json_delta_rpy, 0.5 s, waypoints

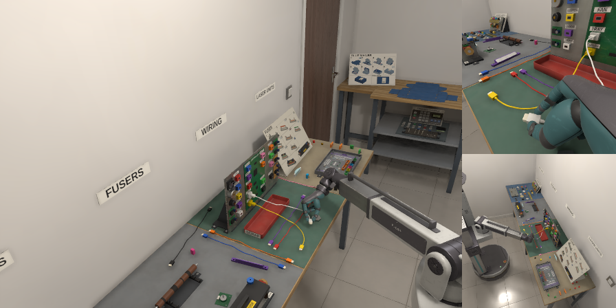R 553 -315 897, -18 62 -77, 96 27 0, 0, tips 17 36 122, 16 63 122, 7 31 74, -8 28 67, -17 31 58. Base. Camera 373 1015 1964, 34 -81 -47, -93 -35 -6

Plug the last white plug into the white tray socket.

{"arm": {"position": {"x": 6.7, "y": 2.0, "z": 3.2}, "rotation": {"roll": 0.1, "pitch": 0.0, "yaw": -2.5}, "thumb": {"thumb_x": 0.5, "thumb_y": 7.0, "thumb_z": -2.3}, "index": {"index_x": 1.1, "index_y": -7.8, "index_z": -1.6}, "middle": {"middle_x": 0.0, "middle_y": 0.6, "middle_z": -1.2}, "ring": {"ring_x": 0.0, "ring_y": 1.1, "ring_z": -2.2}, "little": {"little_x": 0.5, "little_y": 0.6, "little_z": 0.5}}, "base": {"forward": -0.2, "left": 0.3, "turn_left": 0.0}}
